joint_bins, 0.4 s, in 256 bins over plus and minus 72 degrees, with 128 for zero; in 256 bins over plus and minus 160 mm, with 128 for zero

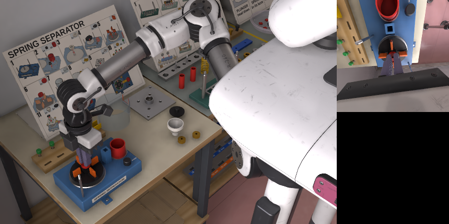R joints 31 112 -104 114 -75 69 160, 651 183 104, 0 0 -100, -99 -14 0, 7. Torso joints 640. Base. Camera -70 582 989, 53 -53 -67, -70 -71 0

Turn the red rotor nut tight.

130 126 132 129 127 132 89 20 128 128 128 128
